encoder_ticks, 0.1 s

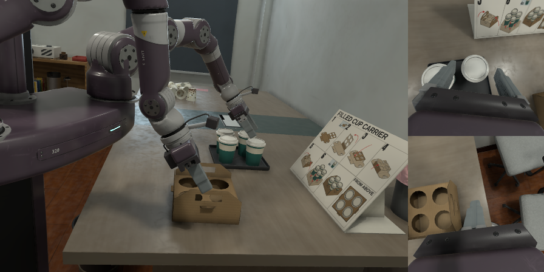R joints -60 47 2 121 52 -26 160, 347 150 153, 51 19 -84, 42 -90 6, 0. L joints 75 68 5 62 59 43 69, 341 715 141, 63 9 -77, 14 -99 1, 89. Torso joints 744. Base. Camera 549 -488 493, -31 90 -31, 93 35 10
1369,2586,2074,3421,2637,1749,3870,0,2897,2826,2108,2758,2721,2540,2835,89,744,0,0,2048

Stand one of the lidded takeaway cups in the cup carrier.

1369,2586,2073,3420,2638,1750,3869,0,2897,2825,2110,2759,2726,2538,2829,89,744,0,0,2048
